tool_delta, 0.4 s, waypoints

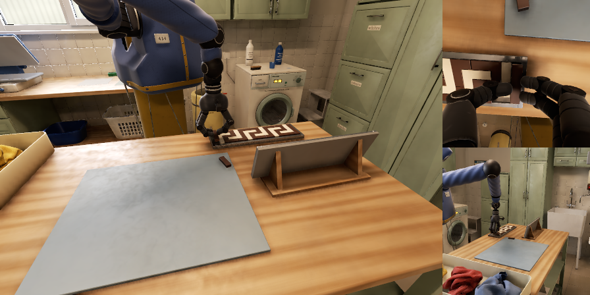R -30 387 751, 1 100 1, -98 1 -22, 12, tips 0 -18 159, 15 16 160, -15 16 160. Camera 430, -1 52 86, 100 1 0

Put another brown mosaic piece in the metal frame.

R499499504500500500488t500505498i500496498m500496498
